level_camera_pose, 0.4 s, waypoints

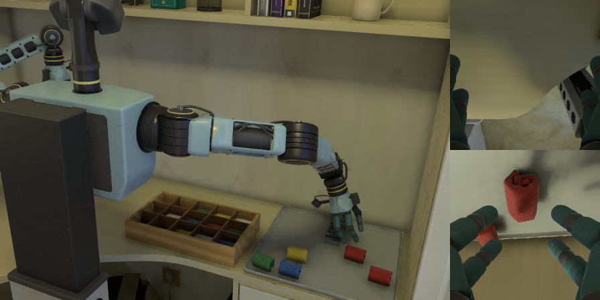R 401 715 1155, 37 91 -20, 47 0 88, 47, tips 19 -32 131, 19 31 131, -19 31 131, -19 -32 131. L -529 414 1407, 0 100 0, 92 0 -40, 112, tips 19 66 131, 19 -66 131, -19 -66 131, -19 66 131. Base. Camera 808, 1 37 93, 100 -3 0
R600679539537591480547500588047t500500500i500500500m500500500r500500500 L368603602500600500592500460112t500500500i500500500m500500500r500500500 B500500500

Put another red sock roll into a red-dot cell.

R607689535538590480548500588047m500501500
